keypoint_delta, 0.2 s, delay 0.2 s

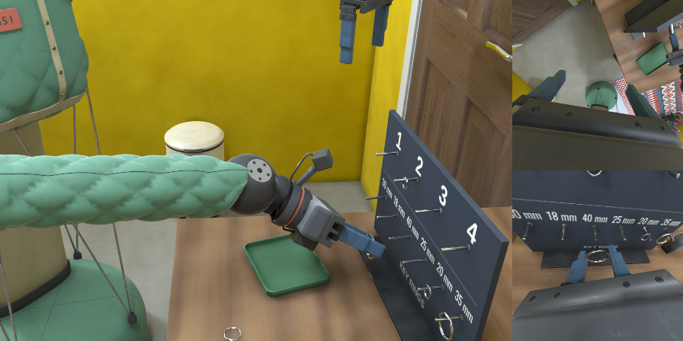R 171 517 666, 88 47 -5, 13 -34 -93, 39. L 188 305 952, 0 100 0, -59 0 -80, 110. Camera 1406, 0 50 86, 100 0 0

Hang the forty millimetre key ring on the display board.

R500502502501498495500502506 L500500500501500500501499500
